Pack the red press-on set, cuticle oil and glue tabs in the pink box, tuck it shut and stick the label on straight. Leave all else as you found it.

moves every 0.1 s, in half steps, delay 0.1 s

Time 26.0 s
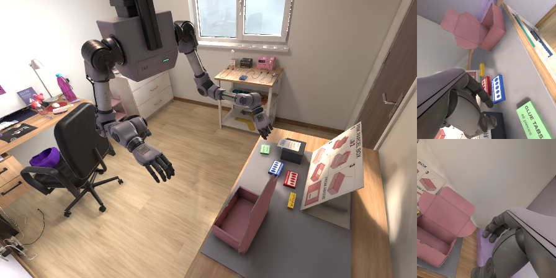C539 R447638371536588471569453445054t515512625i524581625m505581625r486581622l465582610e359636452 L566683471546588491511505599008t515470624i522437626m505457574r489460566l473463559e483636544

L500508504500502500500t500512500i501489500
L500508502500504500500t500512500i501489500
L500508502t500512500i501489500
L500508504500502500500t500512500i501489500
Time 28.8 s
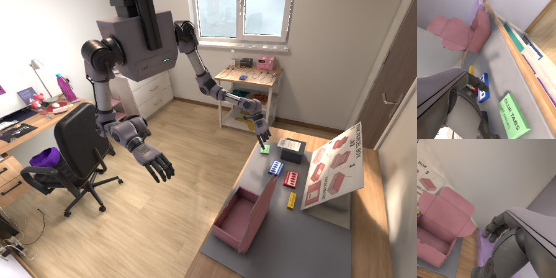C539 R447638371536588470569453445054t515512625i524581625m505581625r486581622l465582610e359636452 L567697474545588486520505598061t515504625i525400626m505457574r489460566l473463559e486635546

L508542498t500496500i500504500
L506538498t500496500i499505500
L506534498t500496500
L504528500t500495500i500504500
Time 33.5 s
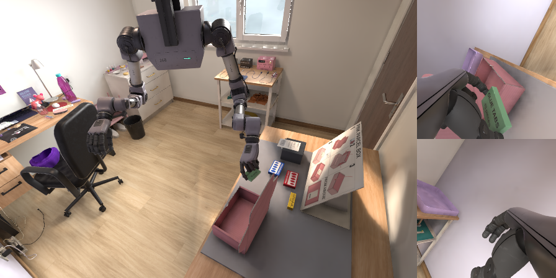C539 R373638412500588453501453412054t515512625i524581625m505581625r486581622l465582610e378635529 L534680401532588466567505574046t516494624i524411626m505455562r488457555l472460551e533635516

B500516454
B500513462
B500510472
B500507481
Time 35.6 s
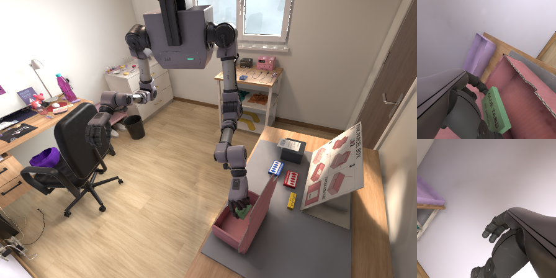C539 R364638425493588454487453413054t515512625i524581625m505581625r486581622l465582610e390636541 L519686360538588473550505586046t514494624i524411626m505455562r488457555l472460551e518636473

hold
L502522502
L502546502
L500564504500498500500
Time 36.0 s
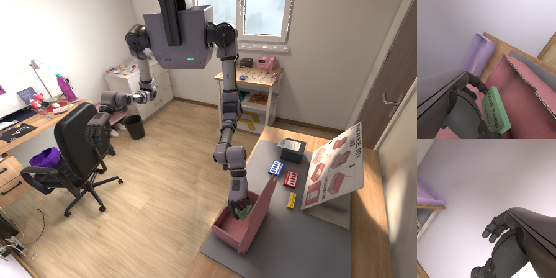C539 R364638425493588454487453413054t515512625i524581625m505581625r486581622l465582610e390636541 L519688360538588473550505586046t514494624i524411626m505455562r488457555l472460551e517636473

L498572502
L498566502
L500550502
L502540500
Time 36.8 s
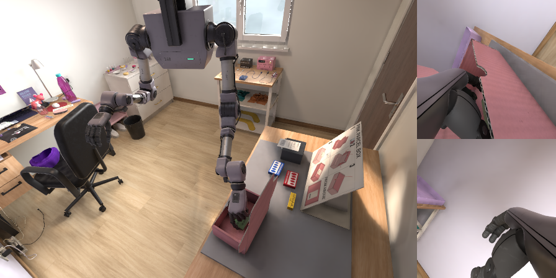C539 R364638425493588454487453413054t515512625i524581625m505581625r486581622l465582610e390636541 L519709361539588473549505587046t514494624i524411626m505455562r488457555l472460551e514634467

Lt504481499
Lt503486500i499514500
Lt501495500i500505500
L500502500t499500500i500499500
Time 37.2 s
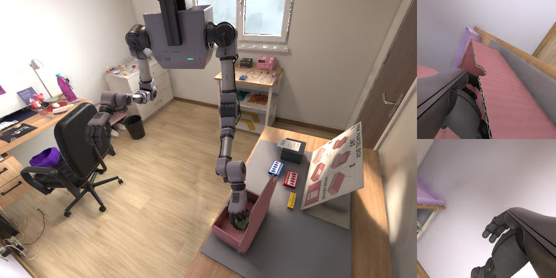C539 R364638425493588454487453413054t515512625i524581625m505581625r486581622l465582610e390636541 L519709361539588473549505587047t515495624i524411626m505455562r488457555l472460551e514634467

L500504500t499500500
Lt500501500
Li500499500
L500498502t500502500i500497500
L500476502t501507500i501493500m500501503r500501503l500501502
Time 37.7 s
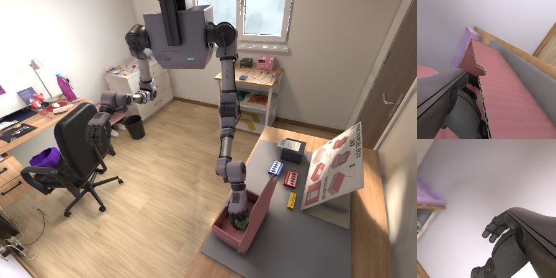C539 R364638425493588454487453413054t515512625i524581625m505581625r486581622l465582610e390636541 L519709361538588473549505587050t514497624i525409625m505455562r488457555l472460551e514634467

L500450500t501509500i501492500m500502507r500501505l500501504
L502430500t500506500i500496500m500501508r500501506l500501504
L504422506500496502500t500502500m500501507r500501506l500501505
L508428520500490506500m500500505r500501505l500501504
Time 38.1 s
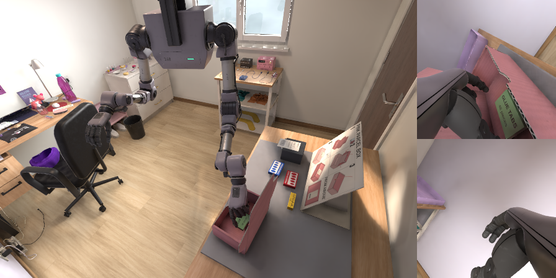C539 R364638425493588454487453413054t515512625i524581625m505581625r486581622l465582610e390636541 L519697361538588473549506587061t515505624i525401625m505457570r488458561l473461555e516635471

L514442534498484510500i500501500r500501504l500501504
L520454548496478516500m500500502
L525464556496474518500
L529468564496472518500
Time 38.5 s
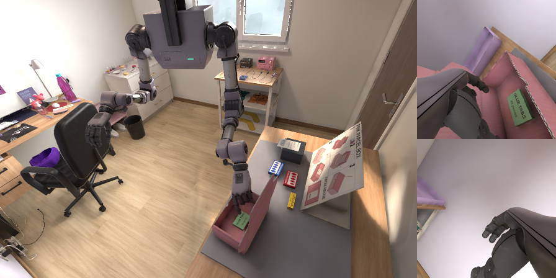C539 R364638425493588454487453413054t515512625i524581625m505581625r486581622l465582610e390636541 L522685369533591476537511592060t515505624i525403625m505457574r489460566l473462559e521638481

L531470566494470520500
L531470566494470520500
L529470564496470520500
L529474562496470520500
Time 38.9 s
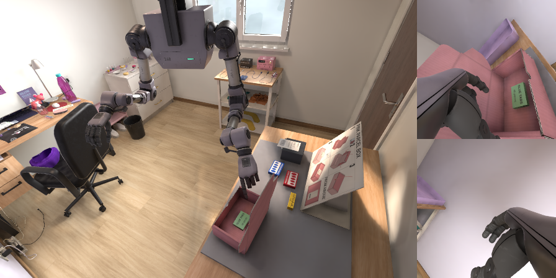C539 R364638425493588454487453413054t515512625i524581625m505581625r486581622l465582610e389636541 L529678384524595478513519597060t515505624i525403625m505457574r489460566l473462559e529638496

L533476560496470520500
L537480558496470520500
L537484554494470518500
L540490550494470518500
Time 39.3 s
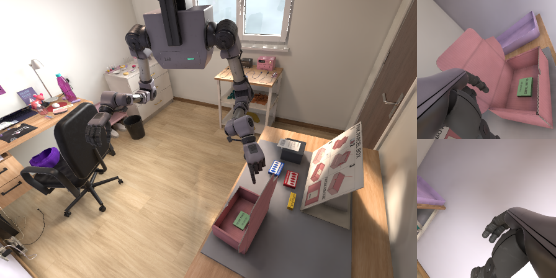C539 R364638425493588454487453413054t515512625i524581625m505581625r486581622l465582610e389636541 L535673397514597480487522597060t515505624i525403625m505457574r489460566l473462559e538635509

L542494544496470520500
L548498542496470520500
L550504538494470520500
L552508536494468520500
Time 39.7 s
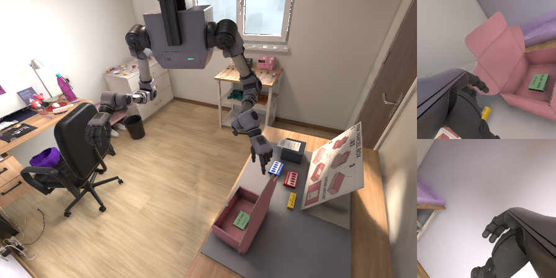C539 R364638425493588454487453413054t515512625i524581625m505581625r486581622l465582610e389636541 L545672406505597478463522590060t515505624i525403625m505457574r489460566l473462559e551627518

L554512529494468520500
L558518525494470520500
L560522521496470520500
L564526519496470520500
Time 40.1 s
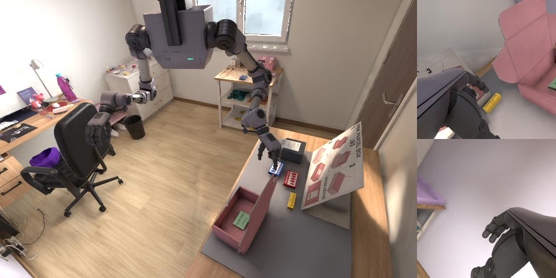C539 R364638425493588454487453413054t515512625i524581625m505581625r486581622l465582610e389636541 L556675412495596474440518578060t515505624i525403625m505457574r489460566l473462559e565617522

L566530515494470520500
L566534511494470520500
L566534511494470520500
L568536511494468520500
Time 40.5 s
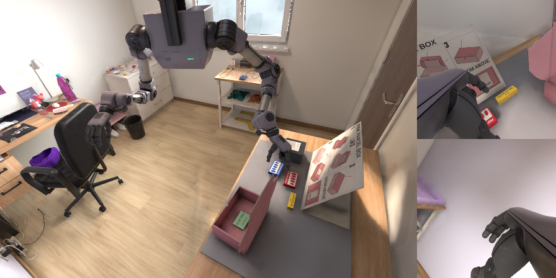C539 R364638425493588454487453413054t515512625i524581625m505581625r486581622l465582610e390636541 L570682415487594468422510562060t515505624i525403625m505457574r489460566l473462559e575609520

L568534511496470520500
L566534509496472518500
L564532509496472518500
L548524508496478514500
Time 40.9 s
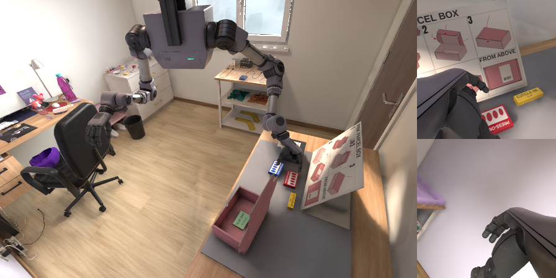C539 R364638425493588454487453413054t515512625i524581625m505581625r486581622l465582610e390636541 L585690417481590461410499543060t515505624i525403625m505457574r489460566l473462559e579605517

L534518506498484508500
L516510504498492504500
hold
hold
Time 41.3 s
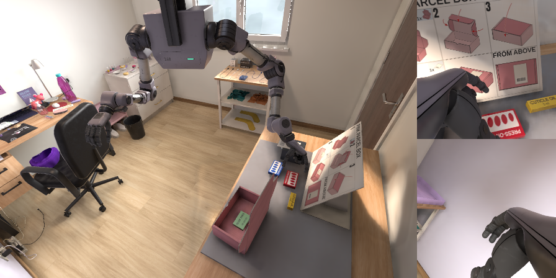C539 R364638425493588454487453413054t515512625i524581625m505581625r486581622l465582610e390636541 L591693418479588457406494534060t515505624i525403625m505457574r489460566l473462559e579605516

hold
L498516496t500496500i499504500
L496534494500504500500t500495500i499506500
L494546492t500495500
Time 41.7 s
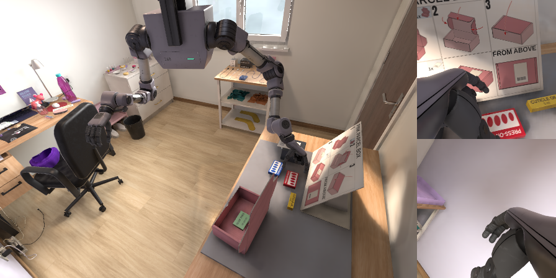C539 R364638425493588454487453413054t515512625i524581625m505581625r486581622l465582610e390636541 L591695418479588457406494534056t515502624i525405626m505457574r489460566l473462559e578607516

L496546492500504500500t500495500i499506500
L496544492t500495500i499506500
L498540496t500495500i499506500
L498534496t500495500i499506500
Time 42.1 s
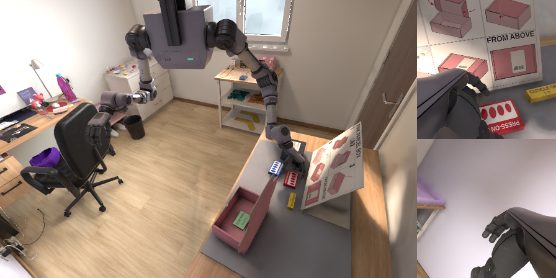C539 R364638425493588454487453413054t515512625i524581625m505581625r486581622l465582610e390636541 L590705416478588458407494537046t515496624i524413626m505457574r489460566l473462559e570616513

L496528496t500495500i499505500
L498516496t500496500i500505500
L500506500t500497500i500505500
Lt500497500i500505500
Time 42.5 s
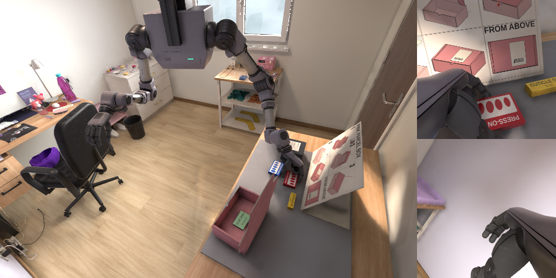C539 R364638425493588454487453413054t515512625i524581625m505581625r486581622l465582610e390636541 L589710415478588458407494537038t515491624i524419626m505457574r489460566l473462559e565621511

Li500500501
Lt500496500i499505500
Lt500489499i499512498m500500497r500500497l500500498
Lt501484498i499518496
Lm500500497r500500497l500500497
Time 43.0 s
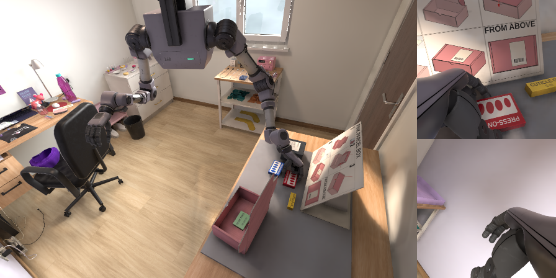C539 R364638425493588454487453413054t515512625i524581625m505581625r486581622l465582610e390636541 L589710416478588458407494537035t514490624i523422626m505457572r489460564l473462558e565621511

L500496500t502481498i499518497m500500497r500500497
L502478502m500500497l500500498
L504460506t503481498m500500497r500500497l500500498
L498452504
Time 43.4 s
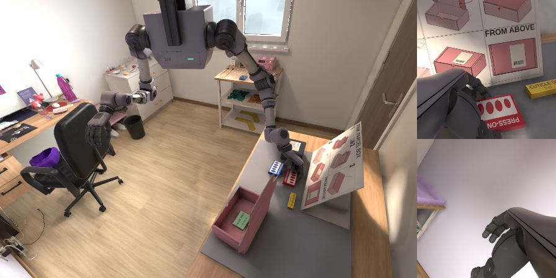C539 R364638425493588454487453413054t515512625i524581625m505581625r486581622l465582610e390636541 L589707416478588458407494537035t514489624i523423626m505457569r489460561l473462556e566619512

L482456498m500500497r500499497l500500498
L462464486500502500500
L446470479m500500497r500499498l500499498
L428472469500502500500
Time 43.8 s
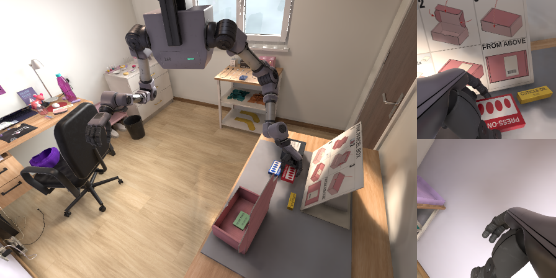C539 R364638425493588454487453413054t515512625i524581625m505581625r486581622l465582610e390636541 L584698415478588458407495537035t514489624i523422626m505457566r488459558l473462554e571614515

L414472465500504500500m500499498r500499498l500499498
L406470459500504500500
L406470459500504500500
L406472457500504500500t504481498m500499499r500499500l500499499
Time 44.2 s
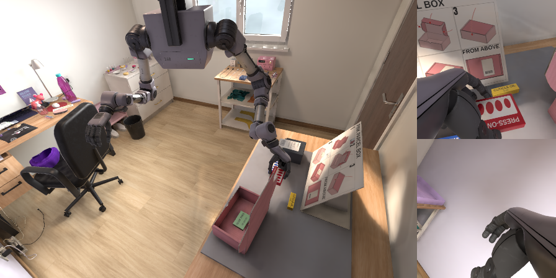C539 R364638425493588454487453413054t515512625i524581625m505581625r486581622l465582610e390636541 L565691407477588459408495539035t514489624i523422626m505456563r488458556l472461552e563621515

L408474455500504500500
L410476449500504500500
L411478443500504502500
L415482437500504502500
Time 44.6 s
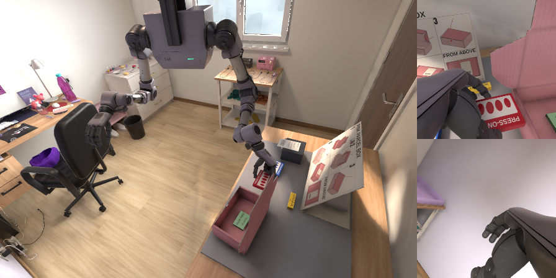C539 R364638425493588454487453413054t515512625i524581625m505581625r486581622l465582610e390636541 L545686396476588460409495542036t515489624i523422626m505455563r488457556l472460551e545632509

L421488431500506500500
L431498423500506500500
L441504415500506500500
L449508410500506500500
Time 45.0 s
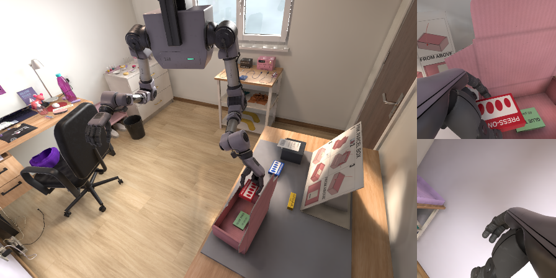C539 R364638425492588454487453413054t515512625i524581625m505581625r486581622l465582610e390636541 L529684380474588461411494545036t515489624i523422626m505455563r488457556l472460551e526638495

L457510416500504500500
L467508432500504500500
L478506454
L490504478
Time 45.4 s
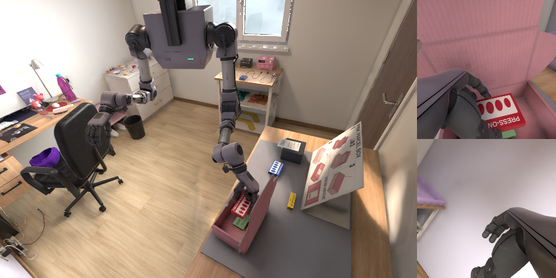C539 R364638425493588454487453413054t515512625i524581625m505581625r486581622l465582610e390636541 L520686364473588462413494549036t515489624i523422626m505455563r488457556l472460551e516637478

hold
L500500500
hold
L500502500
L502520500
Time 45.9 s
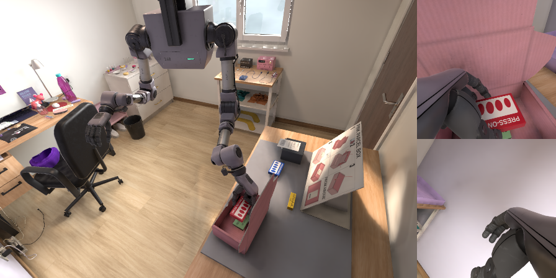C539 R364638425493588454487453413054t515512625i524581625m505581625r486581622l465582610e390636541 L519686362473588462413494549036t515489624i523422626m505455563r488457556l472460551e515636474

L502540500
L502556498
L502562498
L502556500
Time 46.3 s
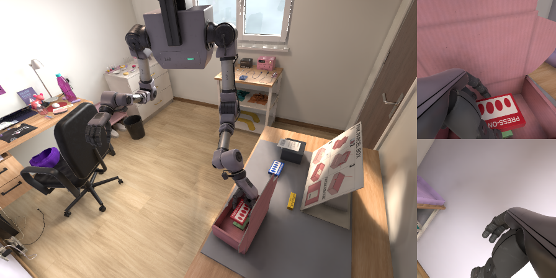C539 R364638425493588454487453413054t515512625i524581625m505581625r486581622l465582610e390636541 L520694362473588462413494549036t515489624i523422626m505455563r488457556l472460551e514636473

L502542500
L502532500
L502524500
L500514500
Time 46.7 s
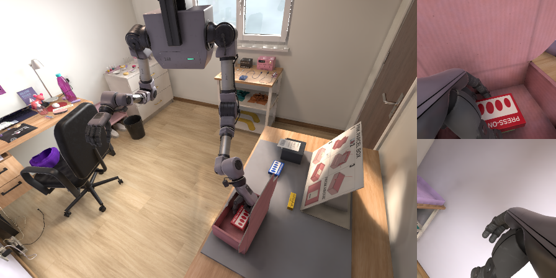C539 R364638425493588454487453413054t515512625i524581625m505581625r486581622l465582610e390636541 L520704362473588462413494549036t515489624i523422626m505455563r488457556l472460551e514635470

hold
L500500502
hold
Lt502486499i499513498
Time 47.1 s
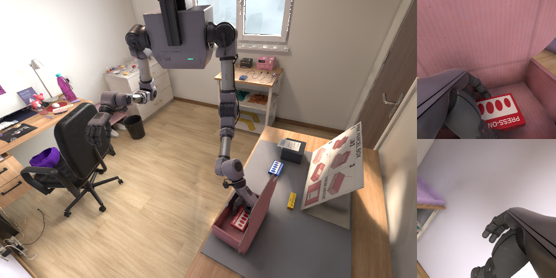C539 R364638425493588454487453413054t515512625i524581625m505581625r486581622l465582610e390636541 L520706362473588462413494549036t515489624i523422626m505455563r488457556l472460551e514635469

L500502500t501495500i500505500
Lt500501500i500499500
L500502498
L500504500t500501500i500499500
L500502500
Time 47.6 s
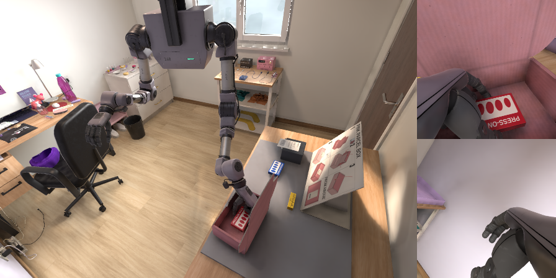C539 R364638425493588454487453413054t515512625i524581625m505581625r486581622l465582610e390636541 L520706362473588462413494549039t515491624i523421626m505455563r488457556l472460551e514635469

L500496500t500503500i500497500
L500472500t500506500i501492500m500501503r500501503l500501502
L500448500t500505500i501493500m500502507r500502506l501502505
L502436504t500502500m500502508r500503507l501503506
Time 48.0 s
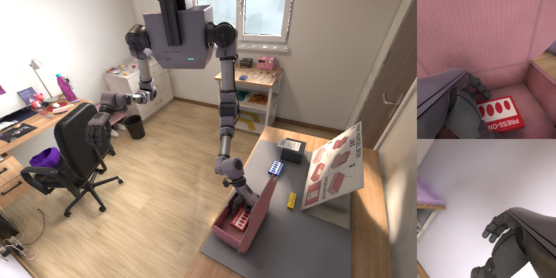C539 R364638425493588454487453413054t515512625i524581625m505581625r486581622l465582610e390636541 L520702362473588462413494549045t515495624i524415626m505456564r488457557l472461552e514635470

L504434512t500498500m500501507r500502506l500501505
L510446528m500499505r500501504l500500504
L516462546500498500500m500499503
L525476566500496500500r500500502
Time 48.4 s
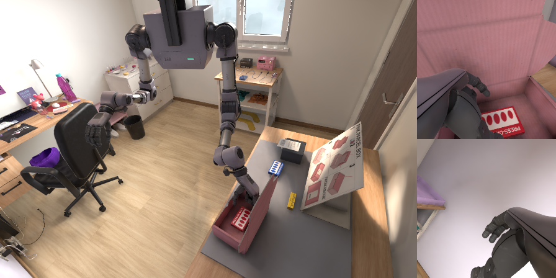C539 R364638425493588454487453413054t515512625i524581625m505581625r486581622l465582610e390636541 L522690366473588462413494548045t515495624i524413626m505457573r489460565l473462558e516637477

L531480582500496500500m500500501r500500501
L535482592500496500500
L537484596500496502500
L541486600500494502500
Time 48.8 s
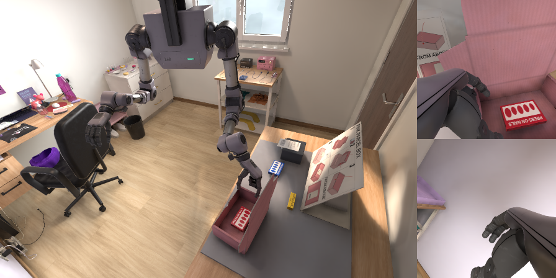C539 R364638425493588454487453413054t515512625i524581625m505581625r486581622l465582610e389636541 L528685384474588461411494545045t515494624i524413626m505456574r489460566l473462559e523639494

L547486598502494500500
L553490580502494500500
L561494561500494502500
L568500537500494502500
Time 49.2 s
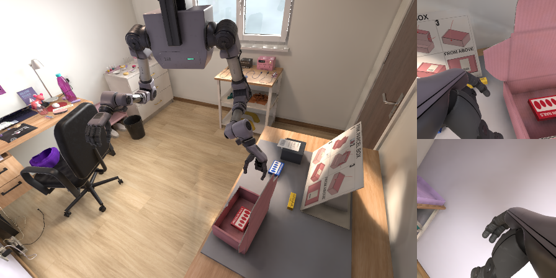C539 R364638425493588454487453413054t515512625i524581625m505581625r486581622l465582610e389636541 L539682403475588460409493541045t515494624i524413626m505456574r489460566l473462559e536634513

L572506515500494500500
L578512489500494500500
L584518467502494500500
L588522449502494500500
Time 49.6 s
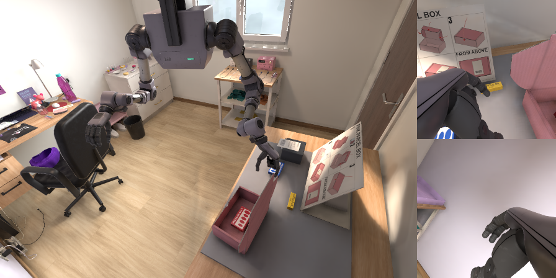C539 R364638425493588454487453413054t515512625i524581625m505581625r486581622l465582610e390636541 L555684405476588459408493537045t515494624i524413626m505456574r489460566l473462559e553627515

L585524437500494500500
L579524437500494500500
L575522441500494500500
L562518453
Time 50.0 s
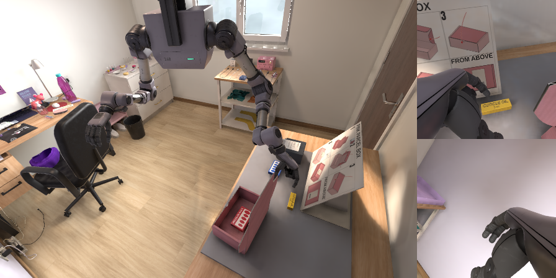C539 R364638425493588454487453413054t515512625i524581625m505581625r486581622l465582610e390636541 L573689392477588458406492533045t515494624i524413626m505456574r489460566l473462559e562624502

L542514468
L520508484500498498500
hold
L500500500
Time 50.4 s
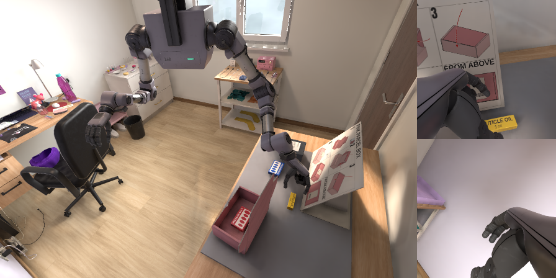C539 R364638425493588454487453413054t515512625i524581625m505581625r486581622l465582610e390636541 L581692386478588458406492532045t515494624i524413626m505456574r489460566l473462559e562624493

hold
L500502500t500499500i500501500
L498508498t500496500i500504500
L498516498
L498524496t500496500i500504500
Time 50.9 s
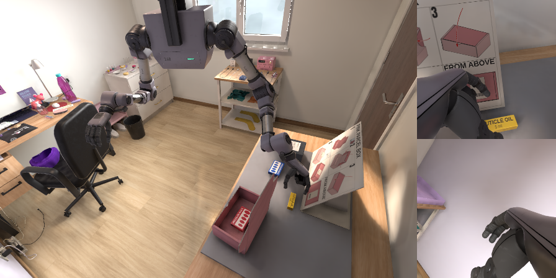C539 R364638425493588454487453413054t515512625i524581625m505581625r486581622l465582610e390636541 L581692386478588458406492532043t515493624i524414626m505456574r489460566l473462559e561625493

L496528496t500497500i500504500
L496530496t500497500i500504500
L498528496t500497500i500505500
L498526496t500497500i500505500
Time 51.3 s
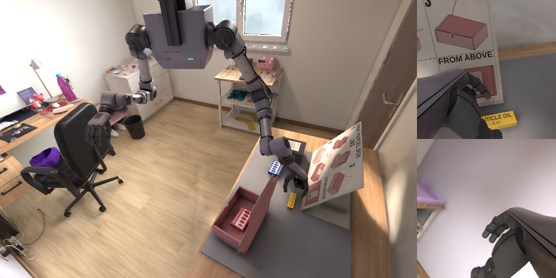C539 R364638425493588454487453413054t515512625i524581625m505581625r486581622l465582610e390636541 L581698385478588458406492532036t515489624i524419626m505456574r489460566l473462559e557627490

L498522496t500497500i499505500
L498522498t500497500i499506500
L498522498t500496500i499506500
L500520496t500496500i499506500
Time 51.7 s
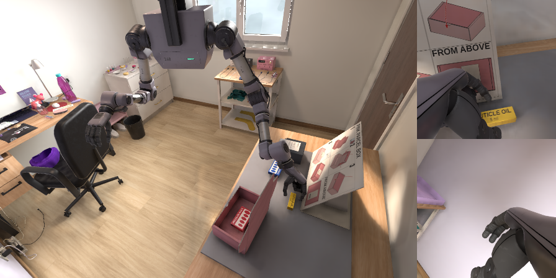C539 R364638425493588454487453413054t515512625i524581625m505581625r486581622l465582610e390636541 L580704384478588458406492532030t515486624i523426626m505456574r489460566l473462559e553629487

L500520496t500496500i499506500
L498518498t500496500i499506500
L496514498t500496500i500506500
Lt500496500i500506500
